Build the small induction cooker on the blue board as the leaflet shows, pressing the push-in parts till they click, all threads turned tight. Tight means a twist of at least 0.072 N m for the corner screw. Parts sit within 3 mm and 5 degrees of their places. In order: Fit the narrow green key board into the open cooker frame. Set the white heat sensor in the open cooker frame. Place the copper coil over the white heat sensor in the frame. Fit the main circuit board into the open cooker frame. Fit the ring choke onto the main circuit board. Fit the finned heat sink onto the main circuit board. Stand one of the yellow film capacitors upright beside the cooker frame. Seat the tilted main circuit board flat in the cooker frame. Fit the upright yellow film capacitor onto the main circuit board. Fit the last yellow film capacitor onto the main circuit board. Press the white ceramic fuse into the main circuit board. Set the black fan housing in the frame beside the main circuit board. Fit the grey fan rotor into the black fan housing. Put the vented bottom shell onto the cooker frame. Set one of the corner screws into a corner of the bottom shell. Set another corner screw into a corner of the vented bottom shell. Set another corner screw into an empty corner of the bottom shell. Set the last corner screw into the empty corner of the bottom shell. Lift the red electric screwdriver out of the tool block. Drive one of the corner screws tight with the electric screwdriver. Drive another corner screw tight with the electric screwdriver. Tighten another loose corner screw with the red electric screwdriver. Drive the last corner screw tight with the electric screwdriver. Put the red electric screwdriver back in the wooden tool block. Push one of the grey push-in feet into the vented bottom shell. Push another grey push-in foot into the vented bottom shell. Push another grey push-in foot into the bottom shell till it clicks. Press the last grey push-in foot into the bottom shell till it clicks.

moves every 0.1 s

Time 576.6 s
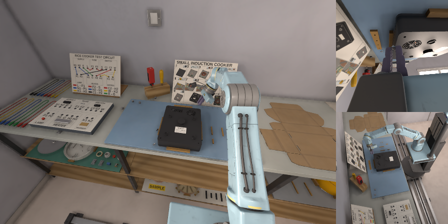C542 R548628410464593496513501401008e555563333

R497501488506489467500
R498501489508489467500
R498503490508489468500
R498506491507491474500
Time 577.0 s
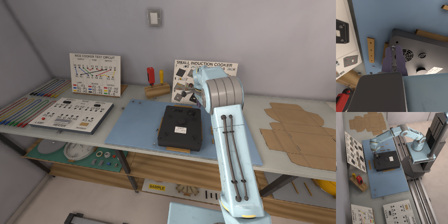C542 R547629405512599505530501404008e536555325

R498508494506494481500
R499506497503497490500
hold
hold
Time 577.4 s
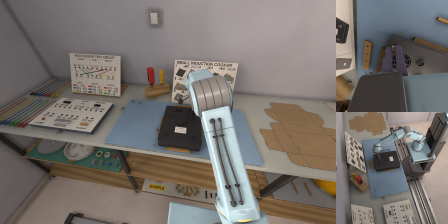C542 R546631404528595511535501406008e528553322

hold
R500502499
R500503499
hold
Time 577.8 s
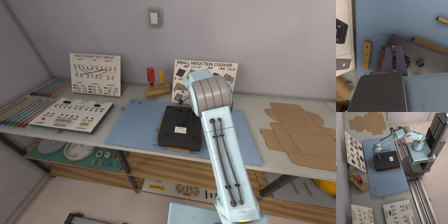C542 R546632403528595511535500406008e528553322

R499501500
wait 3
R500501500
R500502500
R500503500
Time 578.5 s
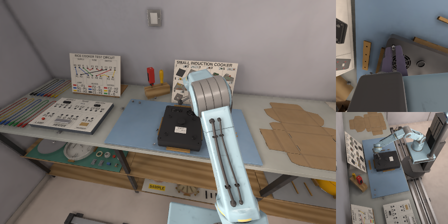C542 R546632403528595511535500406008e528554322

R500504500
R500505500
R500505500
hold
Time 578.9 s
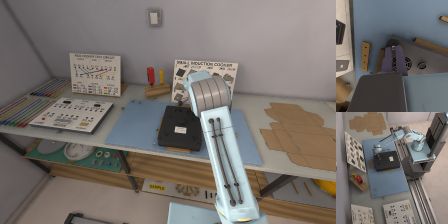C542 R546634403528595511535501406008e528554323

hold
hold
R501500500500500500510
R501500500500500499507
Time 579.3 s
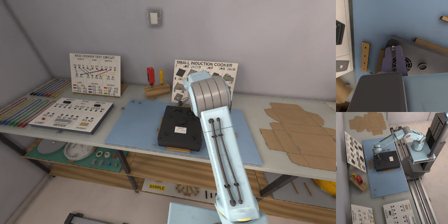C542 R546635403528595511535501406011e528554323

hold
hold
R499500500
R498500501
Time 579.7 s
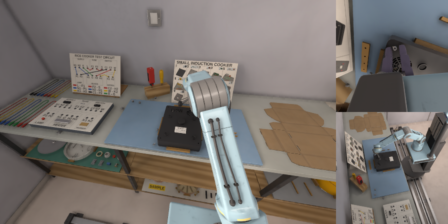C542 R546635403529595511535500406015e527554323

R499498502
R500494501
R500490500
R500487500
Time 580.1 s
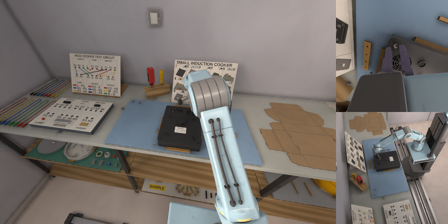C542 R546631404529595511535500406015e527554322

R500487500
R500487500
R500490500
hold
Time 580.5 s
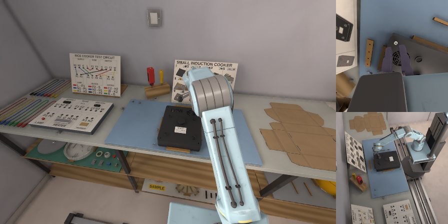C542 R546627404529595511535500406015e528552321

R500499500
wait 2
B500503500
B500513500
B500527500
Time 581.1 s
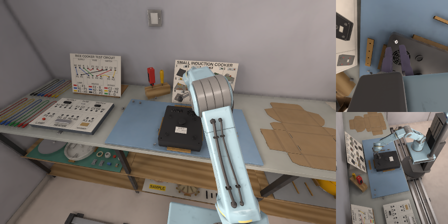C542 R545627404529595511535500406015e527552321

B500541500
B500551500
B500556500
B500557499
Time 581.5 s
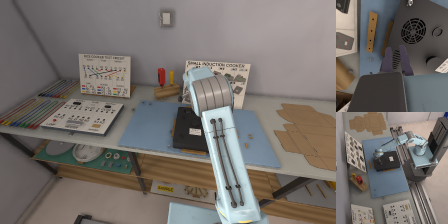C542 R546627404529595511535500406015e528552321

B500553499
B500546500
B500535500
B500522500
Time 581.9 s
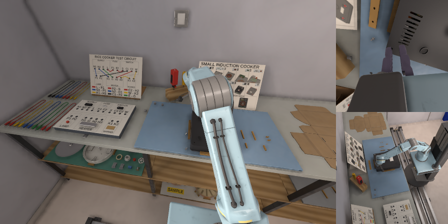C542 R546627404529595511535500406015e528552321

B500509500
hold
hold
hold
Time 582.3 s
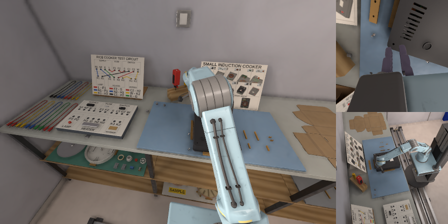C542 R546627404529595511535500406015e528552321

hold
hold
R501495503500506502500
R501491507499514503500
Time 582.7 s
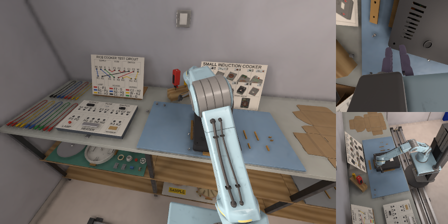C542 R546625405528596509529501404015e528553321

R503493511498522505500
R503498514499527507500
R503500516500529508500
R503500516501530508500
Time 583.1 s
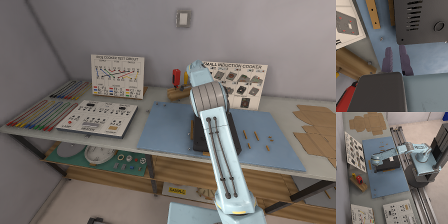C542 R547624411519598498487500401015e531562330

R504502516502530508500
R503502515503530508500
R503505516503530508500
R503509516504529507500
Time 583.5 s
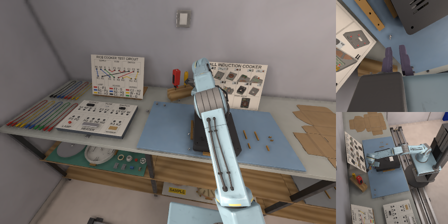C542 R549625418505600496444500417015e537572338

R503521514505526505500
R502531511504522504500
R501535507502513503500
R501530502
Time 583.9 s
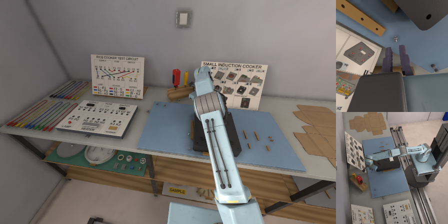C542 R549638422499600499424499435015e538578341

R500516500
hold
R500501500
hold
R500502499
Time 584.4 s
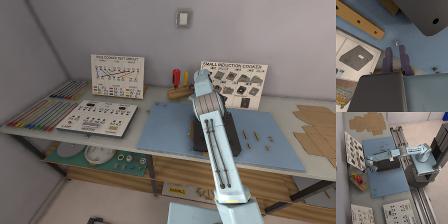C542 R549641422499600500424499435015e538579342

R499508498501503500500
R497515497501505499500
R497516498
R499514499500501500485
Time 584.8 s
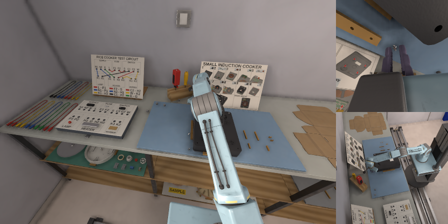C542 R548646421500600501422501438015e535579342

R499508499
R499503499
hold
R500500500
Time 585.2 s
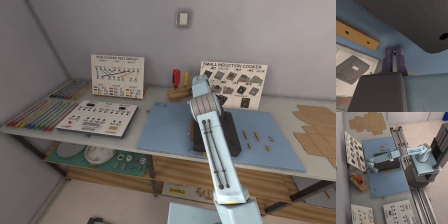C542 R548648421500600501421500438008e535580342

hold
hold
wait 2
R500485500
R500470498500499500500
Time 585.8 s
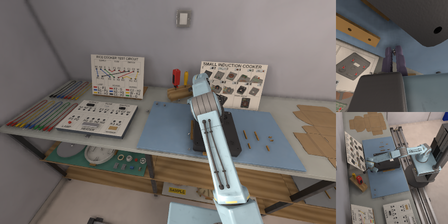C542 R548644420500600501422500438008e535579341

R503460489500493500500
R505461478500484500500
R507474467500476500500
R508491460499471500500
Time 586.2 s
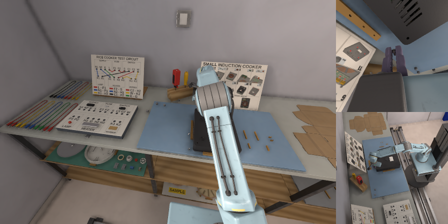C542 R551631409500600501442501419008e536564332

R509500459499469500500
R508501460499470500500
R507503467499476500500
R505505477499483500500
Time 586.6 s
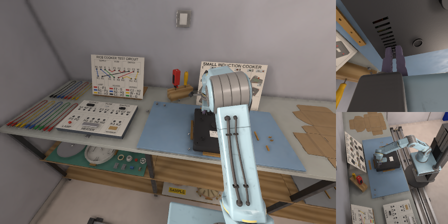C542 R554632394500600501478501402008e539550321

R502504488499491500500
R500501496500497500500
hold
R500500500
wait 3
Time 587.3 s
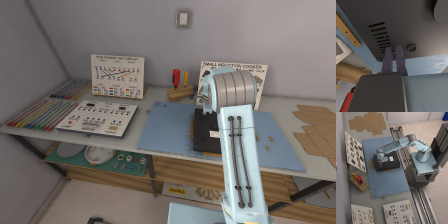C542 R554632392499600501484500401008e539548319

R501500500
hold
hold
hold
R500506500
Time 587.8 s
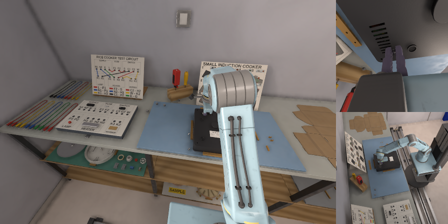C542 R554632392499600501484500401008e540548319

R500511501500500500511
R500508501
hold
hold
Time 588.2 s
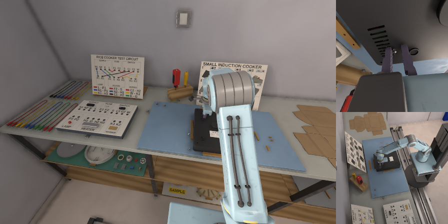C542 R554635392499600501484500401019e539549320

hold
R501500502
R501500503500500502500
R500498503501500508500
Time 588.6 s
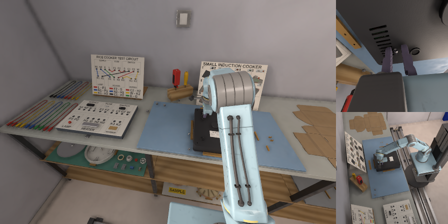C542 R554635393497600501484500401019e540549320

R499496501502500516500
R499496500504500525500
R499497501505500531500
R499497501506500533500
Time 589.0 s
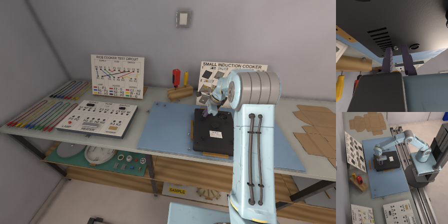C542 R554634393459591506484500401019e554548320

R499498501506500534500
R499498501506500534500
R499498501505500532500
R499498500505500527500
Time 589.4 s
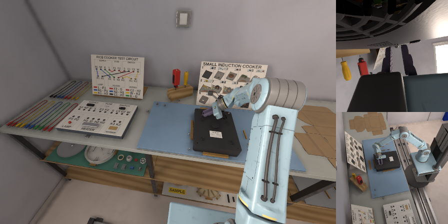C542 R553633394422562513484500401019e573554322

R499498500504500521500
R499499500502500512500
hold
hold
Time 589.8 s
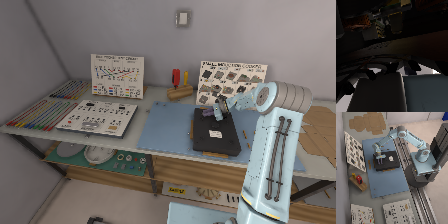C542 R553632394414549514484500401019e581558323

hold
R500502498500500500497
R499503496500500500481
R499502496
R499501498
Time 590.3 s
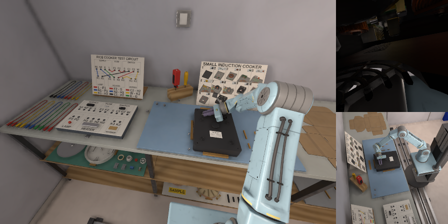C542 R553633392414549515483500401008e581558323

hold
hold
hold
R502487495499498496500
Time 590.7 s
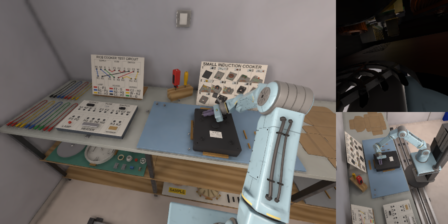C542 R553633392414550514484500401008e581558323

R506475487499496491500
R513478473498493482500
R520491460497490473500
R522497454498488469500
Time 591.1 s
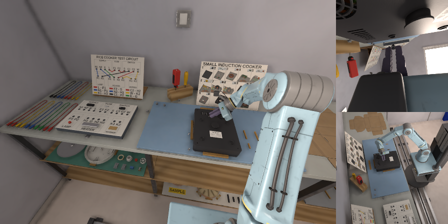C542 R560625378433574504496501400008e574546313

R523499453499487468500
R524501453501487467500
R523500452503487467500
R523500452504488467500
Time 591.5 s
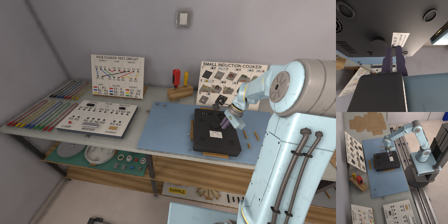C542 R570625358475597498515501401008e562533297

R523501453505488467500
R523501453506488468500
R522502456507489470500
R516510467506491478500
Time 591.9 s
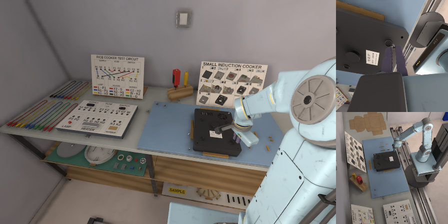C542 R579626339520598507532501405008e553524277

R509518480504494486500
R504515490502497493500
R501506497501499498500
hold
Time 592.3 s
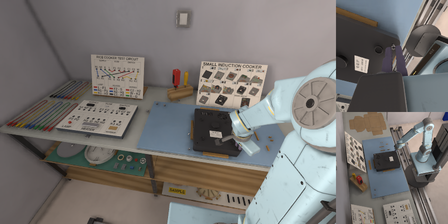C542 R581631335528595511536500407008e552524275

R500500500
hold
R499501500
R499502502
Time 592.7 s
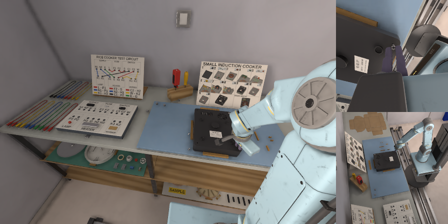C542 R581631335528595511536500407008e552524275

hold
hold
hold
R500501500
hold
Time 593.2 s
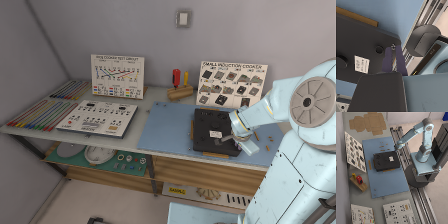C542 R581632335528595511536500407008e551524275

R500502500
R500503499
R500504500
R500504500
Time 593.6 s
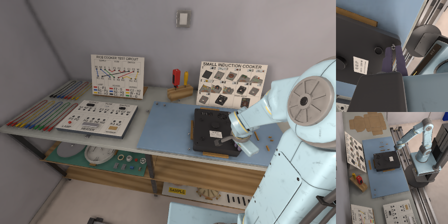C542 R581633335528595511536500407008e551524276

R500500500
hold
hold
hold
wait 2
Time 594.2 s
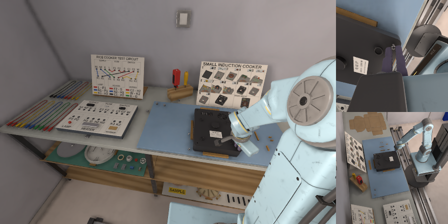C542 R581633335528595511536500407008e551524276

R501501501
hold
R500501500
R499501499
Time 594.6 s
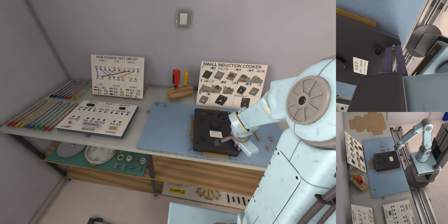C542 R581633335528595511536500407008e551524277

hold
R500500499
R501500499
R502500499
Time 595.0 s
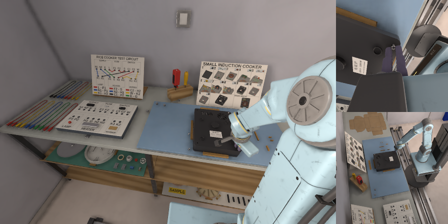C542 R581633335528595511536500407008e551524276

R502500500
hold
R501500501
R501500502
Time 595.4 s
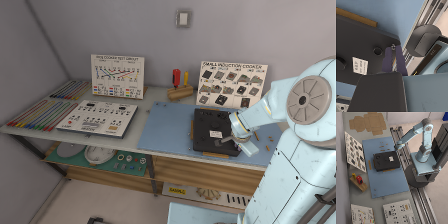C542 R581633335528595511536500407008e552524277

R500501501
hold
hold
R500500499
hold
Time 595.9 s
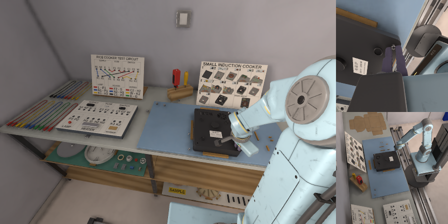C542 R581633335528595511536500407008e551524277

hold
hold
hold
hold
R499500500
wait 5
R500501500
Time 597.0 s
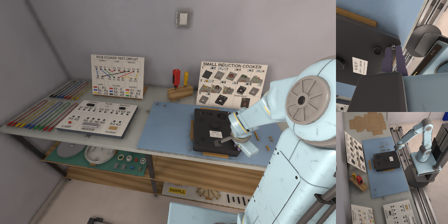C542 R581633335528595511536500407008e551524277

R500503500
R500504500
R500500500
hold
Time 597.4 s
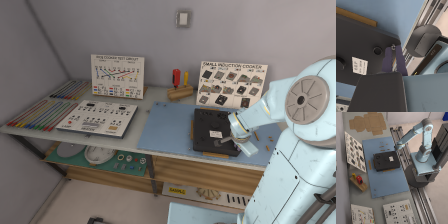C542 R580633335528595511536500407008e551524277

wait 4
R499501500
hold
hold
R500500499
